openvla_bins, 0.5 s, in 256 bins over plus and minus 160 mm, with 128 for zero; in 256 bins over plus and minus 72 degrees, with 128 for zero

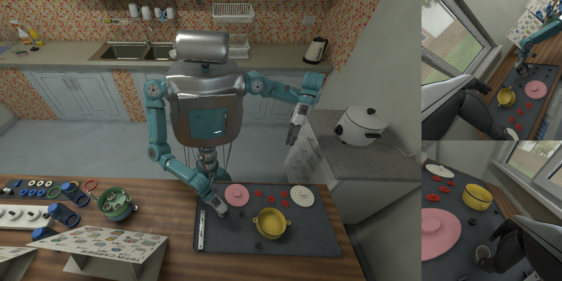R 55 348 942, 13 57 81, 68 54 -50, 27, tips 15 18 124, 15 76 125, 6 43 74. L 348 -32 822, 1 67 74, 37 -69 62, 96, tips 15 12 123, 21 -106 124, 4 -106 125. Base. Camera 991, 0 -67 -74

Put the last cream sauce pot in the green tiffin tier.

128 141 144 128 128 128 82 128 126 128 128 130 128 128 128 128 128 128 128 128 128 128 255 128 128 128 128 128 128 128 128 128 128 128 128
